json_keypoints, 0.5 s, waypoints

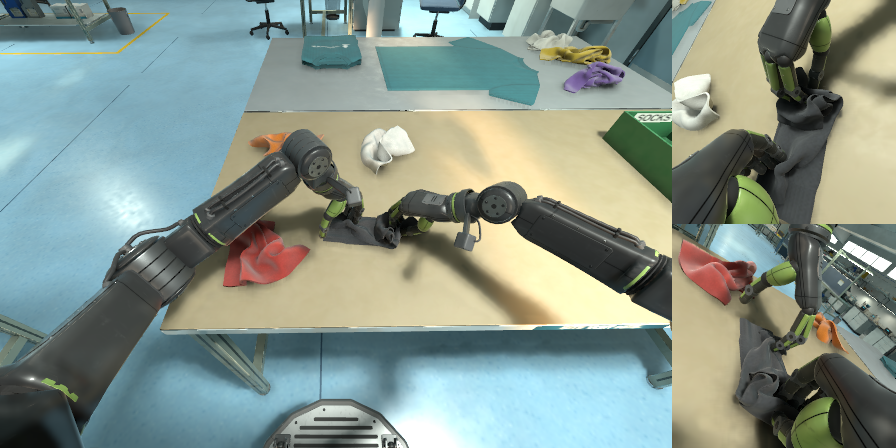R 510 -154 822, 13 21 -97, 54 81 24, 4, tips 17 43 120, 21 62 125, 4 62 124, -13 60 122, -28 61 109. L 509 -9 841, -14 16 -98, -64 74 22, 80, tips 15 1 124, 21 -95 125, 4 -94 125, -13 -95 122, -27 -95 107. Base. Head 0 50. Camera 99 -1 1335, 64 0 -77, 0 -100 0
{"right": {"points": [494.3, -178.4, 938.1, 503.4, -163.1, 818.9, 516.1, -144.0, 824.6], "thumb": [17.0, 43.3, 119.8], "index": [20.9, 62.0, 124.8], "middle": [4.2, 61.9, 124.4], "ring": [-12.8, 59.8, 122.1], "little": [-27.7, 61.1, 109.1]}, "left": {"points": [526.2, -28.1, 957.8, 477.3, 28.4, 851.4, 541.0, -45.5, 829.8], "thumb": [14.6, 0.7, 124.4], "index": [21.4, -94.6, 125.2], "middle": [3.9, -93.8, 124.9], "ring": [-12.8, -94.6, 122.0], "little": [-27.2, -94.8, 107.1]}, "base": [0.0, 0.0, 0.000], "head": [0.001, 0.872]}

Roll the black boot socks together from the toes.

{"right": {"points": [495.9, -175.8, 934.1, 505.1, -159.6, 815.1, 515.9, -143.4, 819.8], "thumb": [19.8, 67.1, 108.2], "index": [19.7, 39.7, 117.2], "middle": [4.7, 50.9, 120.9], "ring": [-12.8, 56.0, 122.0], "little": [-27.8, 58.1, 109.1]}, "left": {"points": [526.0, -27.8, 949.7, 477.2, 28.7, 843.3, 540.8, -45.2, 821.7], "thumb": [14.7, 0.2, 124.4], "index": [21.4, -94.8, 125.2], "middle": [3.9, -94.0, 124.9], "ring": [-12.7, -94.8, 122.0], "little": [-27.3, -95.7, 106.7]}, "head": [0.000, 0.872]}
